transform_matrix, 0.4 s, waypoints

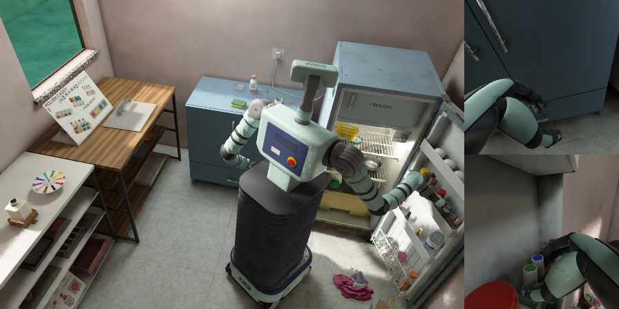R 495 -604 867, 57 -53 -63, -57 -81 16, 39, tips 13 13 105, 20 65 105, 5 63 105. L 203 411 552, 34 -32 -88, -62 -79 4, 37, tips 13 -14 104, 17 -64 105, 4 -64 105. Base. Camera -1008 -650 2125, 52 53 -67, 74 -67 3
right matrix: 0.596 -0.565 0.570 0.495 -0.265 -0.809 -0.525 -0.604 0.758 0.162 -0.632 0.867; gripper: 0.039; thumb: 0.013 0.013 0.105; index: 0.020 0.065 0.105; middle: 0.005 0.063 0.105
left matrix: 0.708 -0.617 0.345 0.203 -0.530 -0.786 -0.318 0.411 0.467 0.043 -0.883 0.552; gripper: 0.037; thumb: 0.013 -0.014 0.104; index: 0.017 -0.064 0.105; middle: 0.004 -0.064 0.105
base: 0.000 0.000 0.000

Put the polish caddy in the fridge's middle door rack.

right matrix: 0.596 -0.565 0.570 0.495 -0.263 -0.809 -0.526 -0.603 0.758 0.164 -0.631 0.864; gripper: 0.024; thumb: 0.014 0.034 0.101; index: 0.018 0.055 0.104; middle: 0.006 0.054 0.103
left matrix: 0.708 -0.616 0.345 0.203 -0.529 -0.786 -0.319 0.411 0.468 0.043 -0.883 0.552; thumb: 0.013 -0.015 0.104
